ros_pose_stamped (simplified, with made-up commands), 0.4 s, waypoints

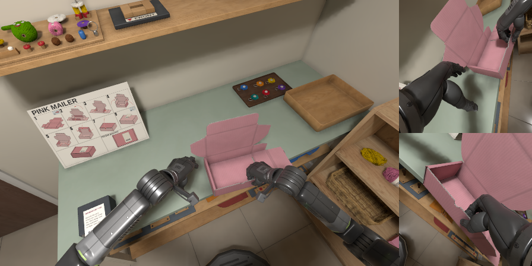R 417 -134 875, 0 0 -100, 95 31 0, 0, tips 15 41 124, 18 54 126, 4 50 125, -12 46 121, -28 49 109. L 464 118 973, 6 -6 -100, -74 67 -8, 94, tips 15 6 124, 21 -102 125, 4 -103 125, -12 -104 122, -28 -103 103. Base. Camera 169 130 1640, 58 -13 -80, -28 -96 -4
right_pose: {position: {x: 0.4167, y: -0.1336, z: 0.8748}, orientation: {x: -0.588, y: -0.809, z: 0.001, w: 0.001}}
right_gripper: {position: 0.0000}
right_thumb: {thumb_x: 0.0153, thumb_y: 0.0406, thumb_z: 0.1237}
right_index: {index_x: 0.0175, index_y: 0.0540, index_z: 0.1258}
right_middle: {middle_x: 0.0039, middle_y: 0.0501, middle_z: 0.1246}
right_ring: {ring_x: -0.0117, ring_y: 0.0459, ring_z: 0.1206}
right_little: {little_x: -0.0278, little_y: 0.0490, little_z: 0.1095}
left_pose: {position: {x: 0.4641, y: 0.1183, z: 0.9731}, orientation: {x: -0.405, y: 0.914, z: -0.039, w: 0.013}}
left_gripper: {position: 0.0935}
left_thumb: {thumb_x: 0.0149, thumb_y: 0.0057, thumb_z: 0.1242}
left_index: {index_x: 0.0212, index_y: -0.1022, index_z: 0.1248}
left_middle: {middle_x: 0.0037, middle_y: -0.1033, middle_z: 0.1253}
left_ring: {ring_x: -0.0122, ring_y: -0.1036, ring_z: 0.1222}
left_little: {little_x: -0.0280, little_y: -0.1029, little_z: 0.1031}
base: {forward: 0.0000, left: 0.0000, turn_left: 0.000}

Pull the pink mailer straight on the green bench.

right_pose: {position: {x: 0.4186, y: -0.1341, z: 0.8748}, orientation: {x: -0.588, y: -0.809, z: 0.001, w: 0.002}}
right_thumb: {thumb_x: 0.0126, thumb_y: 0.0656, thumb_z: 0.1117}
right_index: {index_x: 0.0197, index_y: 0.0349, index_z: 0.1176}
right_middle: {middle_x: 0.0048, middle_y: 0.0450, middle_z: 0.1212}
right_ring: {ring_x: -0.0117, ring_y: 0.0469, ring_z: 0.1206}
right_little: {little_x: -0.0278, little_y: 0.0488, little_z: 0.1094}
left_pose: {position: {x: 0.4776, y: 0.0207, z: 0.9631}, orientation: {x: -0.336, y: 0.942, z: -0.016, w: 0.007}}
left_gripper: {position: 0.0626}
left_thumb: {thumb_x: 0.0150, thumb_y: -0.0092, thumb_z: 0.1244}
left_index: {index_x: 0.0212, index_y: -0.0890, index_z: 0.1256}
left_middle: {middle_x: 0.0037, middle_y: -0.0847, middle_z: 0.1253}
left_ring: {ring_x: -0.0121, ring_y: -0.0846, ring_z: 0.1214}
left_little: {little_x: -0.0279, little_y: -0.0893, little_z: 0.1092}
base: {forward: 0.0001, left: 0.0001, turn_left: 0.000}
